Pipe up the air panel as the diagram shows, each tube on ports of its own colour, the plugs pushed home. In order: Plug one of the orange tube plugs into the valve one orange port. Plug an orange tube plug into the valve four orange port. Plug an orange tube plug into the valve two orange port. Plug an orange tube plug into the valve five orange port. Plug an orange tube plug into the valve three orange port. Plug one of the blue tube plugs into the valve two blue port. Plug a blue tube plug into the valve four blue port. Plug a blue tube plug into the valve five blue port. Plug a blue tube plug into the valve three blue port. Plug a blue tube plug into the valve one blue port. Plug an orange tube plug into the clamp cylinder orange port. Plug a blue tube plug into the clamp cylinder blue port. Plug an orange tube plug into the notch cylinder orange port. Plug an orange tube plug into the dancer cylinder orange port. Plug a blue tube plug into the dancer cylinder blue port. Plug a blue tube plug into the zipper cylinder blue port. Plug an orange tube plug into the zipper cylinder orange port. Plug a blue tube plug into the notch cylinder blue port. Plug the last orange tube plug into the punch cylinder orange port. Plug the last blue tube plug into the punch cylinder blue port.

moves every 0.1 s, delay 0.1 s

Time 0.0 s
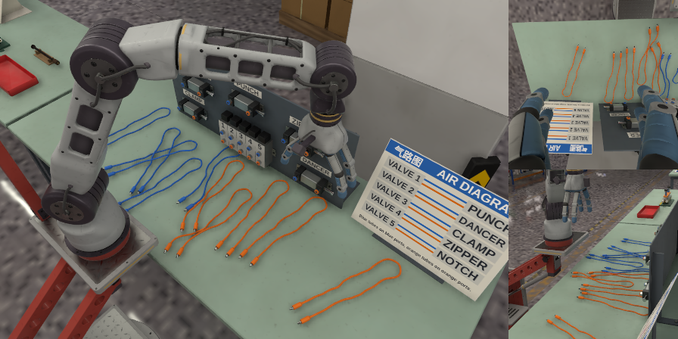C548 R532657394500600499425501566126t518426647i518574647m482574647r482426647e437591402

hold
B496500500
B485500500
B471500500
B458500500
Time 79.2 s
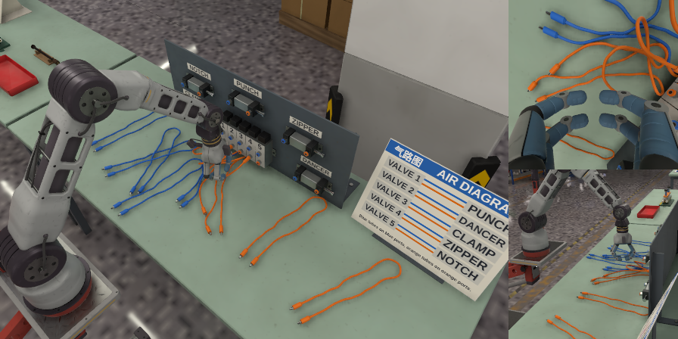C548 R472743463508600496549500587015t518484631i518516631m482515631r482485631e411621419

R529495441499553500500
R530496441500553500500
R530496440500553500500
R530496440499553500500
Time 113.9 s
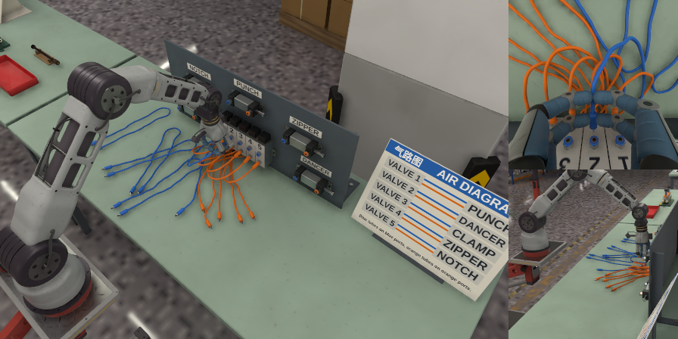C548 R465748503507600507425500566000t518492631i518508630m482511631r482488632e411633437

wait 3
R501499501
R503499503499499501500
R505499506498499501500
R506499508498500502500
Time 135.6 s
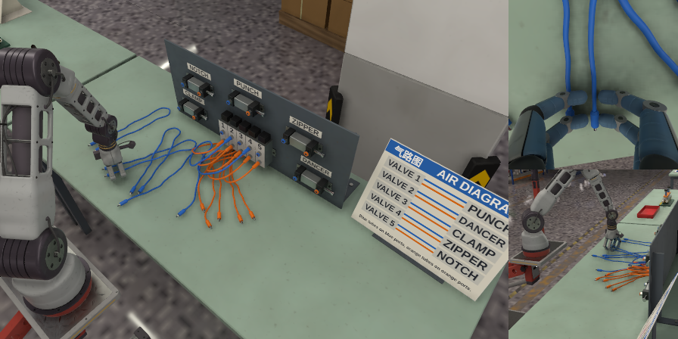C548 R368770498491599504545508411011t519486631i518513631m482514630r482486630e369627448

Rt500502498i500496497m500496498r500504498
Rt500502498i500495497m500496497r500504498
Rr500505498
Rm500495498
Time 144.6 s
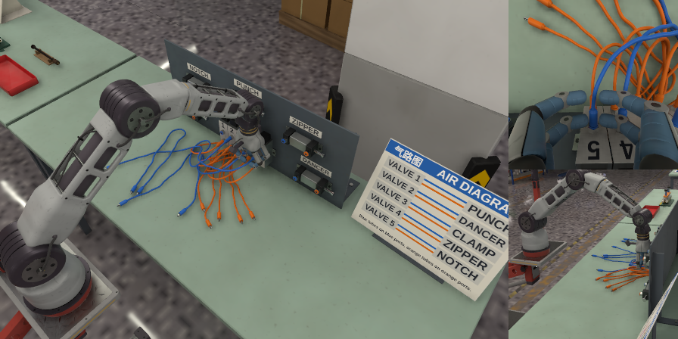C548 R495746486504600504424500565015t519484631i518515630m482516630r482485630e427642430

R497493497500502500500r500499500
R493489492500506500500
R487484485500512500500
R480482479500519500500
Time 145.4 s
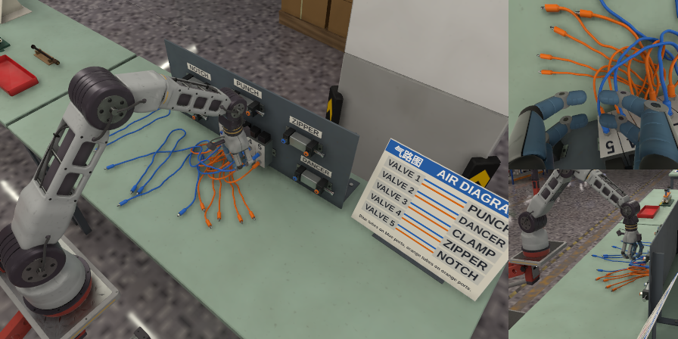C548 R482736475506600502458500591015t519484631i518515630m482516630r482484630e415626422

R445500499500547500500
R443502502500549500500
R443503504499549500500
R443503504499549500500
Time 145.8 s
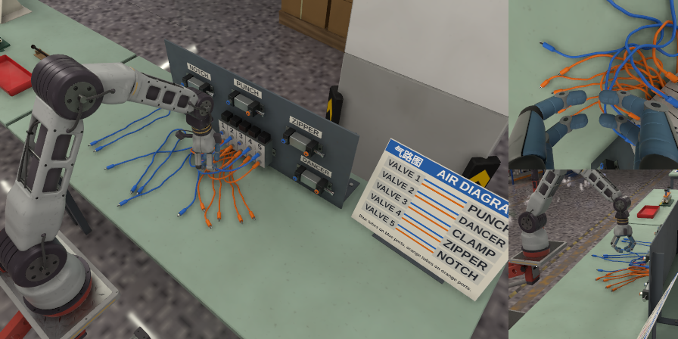C548 R458736474507600499525500597015t519484631i518515630m482516630r482484630e402617420

R443503504499549500500
R442503504500550500500
R441503504500551500500
R441503504499551501500
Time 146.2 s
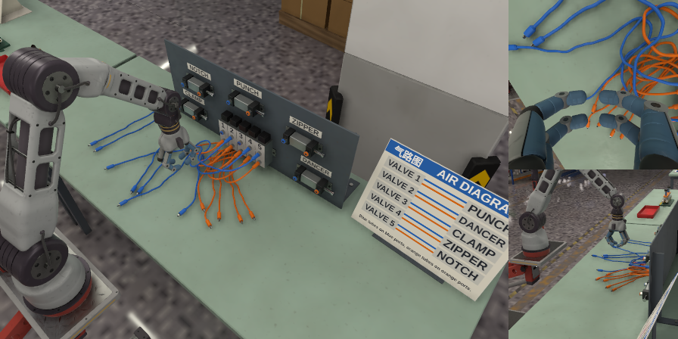C548 R433737476505600494584499554015t519484631i518515630m482516630r482484630e390613420

R442503504499551501500
R446503504499548500500
R455502503500539500500
R467502502500529501500
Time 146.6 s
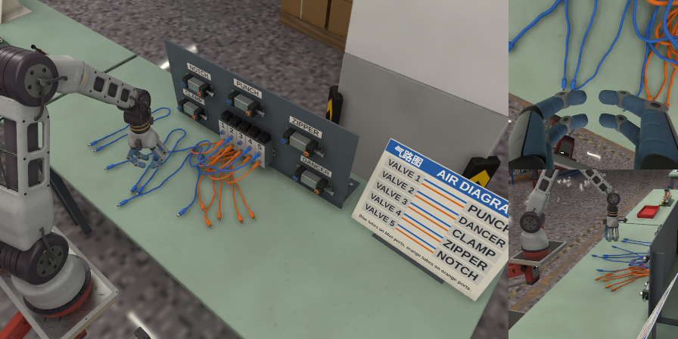C548 R407738478499600492598499483015t519484631i518515630m482516630r482484630e380611421

R481501501500517501500
R492501501500507501500
hold
hold
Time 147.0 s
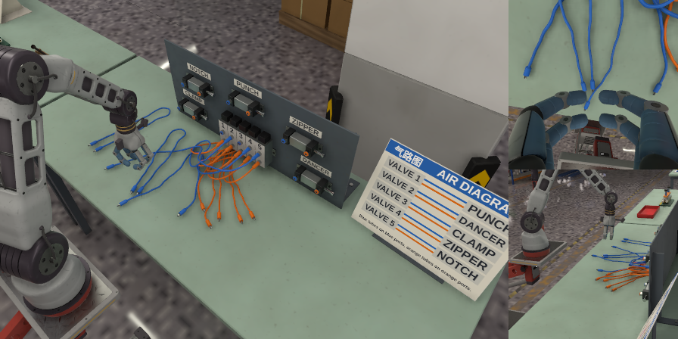C548 R397739479496600493589500455015t519484631i518515630m482516630r482484630e377610421

R499503501
R497508502499498498500
R491520503498495495500
R486533505497492494500
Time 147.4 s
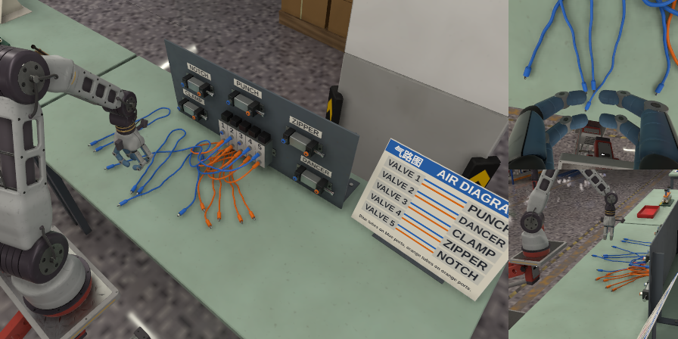C548 R397741480497600492590499456015t519484631i518515630m482516630r482484630e377611422

R484543506497491493500
R486546505498492493500
R490541503499495495500
R496533502500497498500
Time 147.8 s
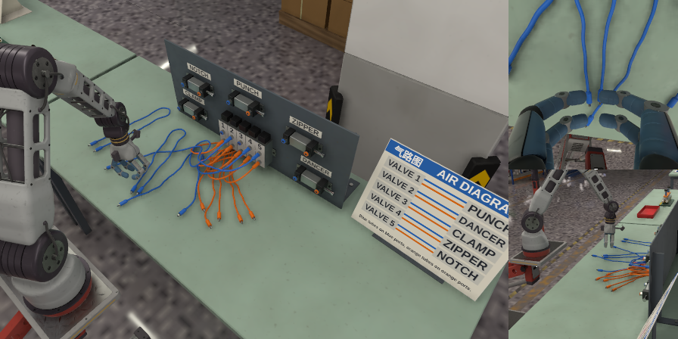C548 R390760482510599488594487468015t519484631i518515630m482516630r482484630e374621440

R499523501
R500514500500500500500
R500507500
R499503500
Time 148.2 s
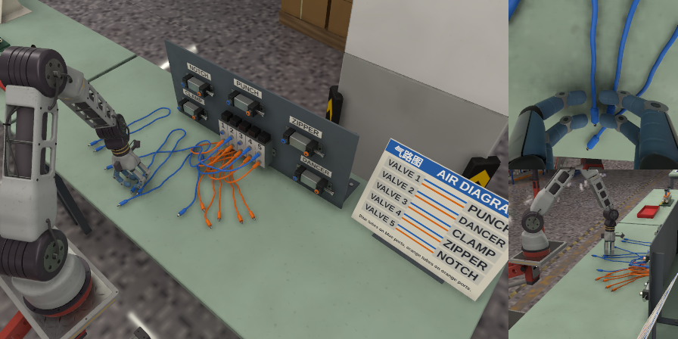C548 R390769482511599488594486470015t519484631i518515630m482516630r482484630e374625445

R497501501500502501500
R495500502501505502500
R493500502502507504500
R491500502503508506500
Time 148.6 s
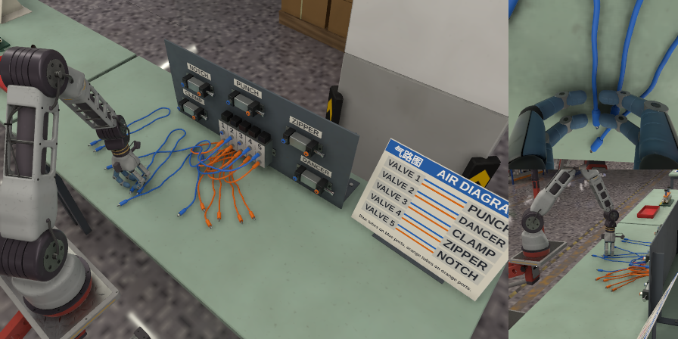C548 R389770483509599488593488466015t519484631i518515630m482516630r482484630e374625445

R492501503503508507500
R494501502503507507500
R498503501502504505500
R501503499
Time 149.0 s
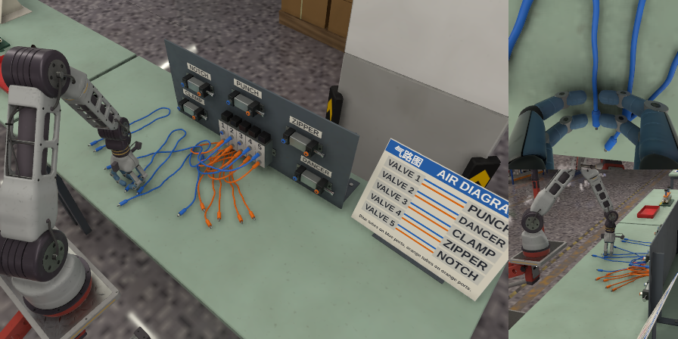C548 R385770484498600492589498455015t519484631i518515630m482516630r482484630e376625444

R502502499
hold
hold
hold
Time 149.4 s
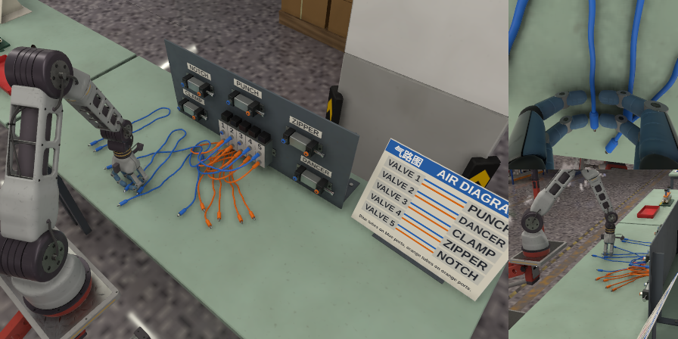C548 R385771484496600492589500455015t519484630i518515630m482515630r482484630e377625445

Rt500503500i500497500m500497500r500503500
Rt500505500i500495500m500495500r500505500
Rt500502500i500498500m500498500r500502500
Rt500503498i500495497m500495497r500505497
Rt500506496i500490494m500489494r500511494
Rt500509494i500486491m500486491r500515491
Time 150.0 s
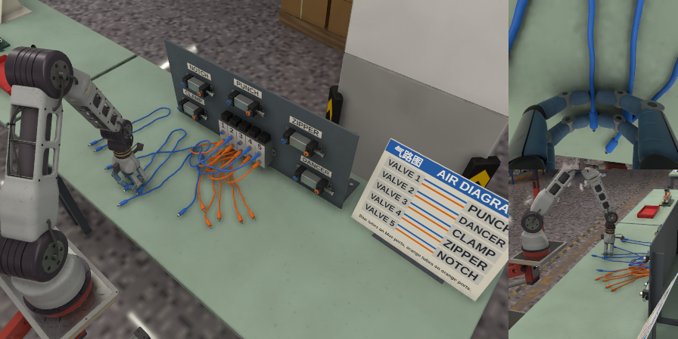C548 R385771484496600492589500455008t519488630i518512630m482512630r482487630e377625445

Rt500507496i500489494m500486492r500514492
Rt500504499i500494498m500490496r500511495
Rt500508496i500488494m500484491r500516491
Rt500509495i500487493m500483491r500518490
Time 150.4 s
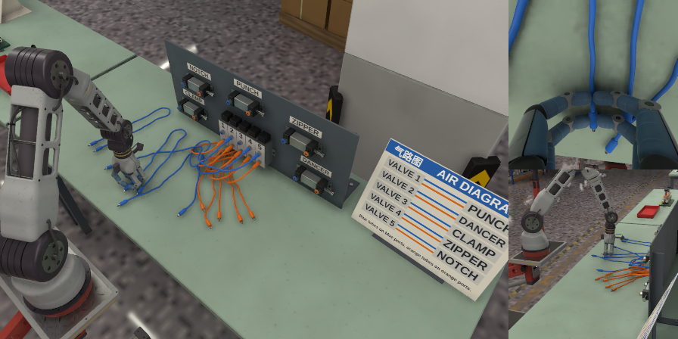C548 R385771484496600492589500455001t519491629i518508628m482511629r482488630e377625445

R500500500t500510494i500486491m500482489r500519489
R500498500i500485491m500481489r500520488
R500491500t500511493i500484490m500480488r500521487
R500480500t500512492i500483489m500479486r500522485
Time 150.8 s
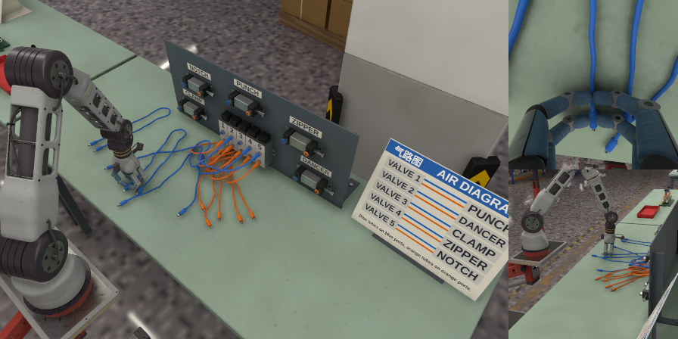C548 R385770484496600492589500455000t519491630i518508629m482511630r482488631e377624443

R500477500i500482488m500478485r500523484
R500482500t499513491i500481487r500524484
R500489500m500477484r500524483
Rt500514490i500480486m500476483r500525482
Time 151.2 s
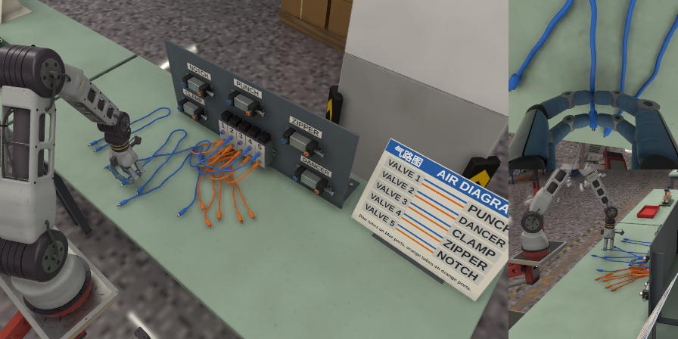C548 R385762484496600493589500455000t519492630i518508629m482511631r482488631e376620438

Rt500515489i500479485m500475482r500526481
hold
hold
R501499500500498500500
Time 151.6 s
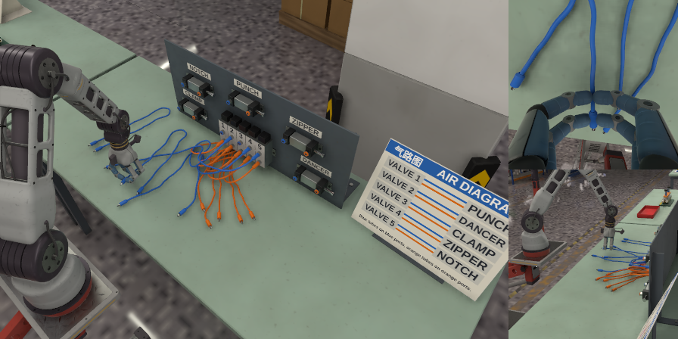C548 R385761484496600492589500455000t518492630i518508629m482511631r482488631e376620438

R504496500500495500500
R511488500500487500500
R519480501500477501500
R528471500500466501500
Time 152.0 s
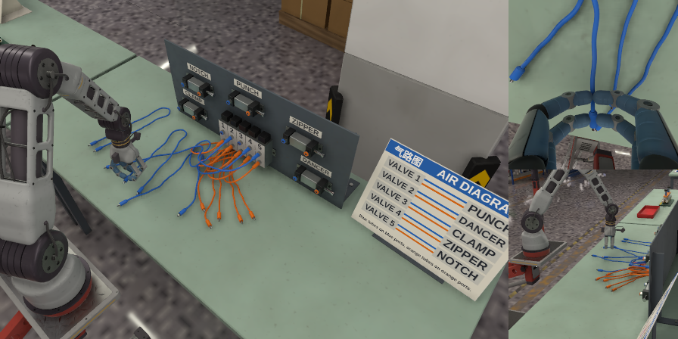C548 R389757484497600492595500468000t518492630i518508629m482511631r482488631e376619436

R536466499500457500500
R540465499500452500500
R543470500500451500500
R545478500500450500500
